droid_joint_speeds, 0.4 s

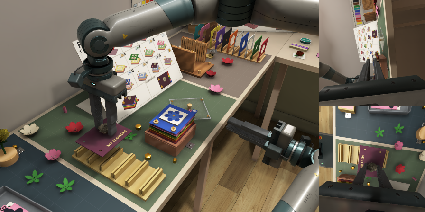R joints 94 -8 -108 51 -75 78 -33, 700 113 112, 0 0 -100, 100 1 0, 37. L joints 21 -1 -94 109 -70 -97 -17, 431 -142 80, 100 -7 0, 0 0 -100, 13. Torso joints 697. Base. Camera 252 536 631, 44 -68 -59, -83 -56 2

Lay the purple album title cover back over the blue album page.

[0.14, 0.47, -0.01, 0.61, -0.03, -0.06, 0.11, 0.74, 0.00, 0.00, 0.00, 0.00, 0.00, 0.00, 0.00, 0.89, 0.000, 0.000, 0.000, 0.000]
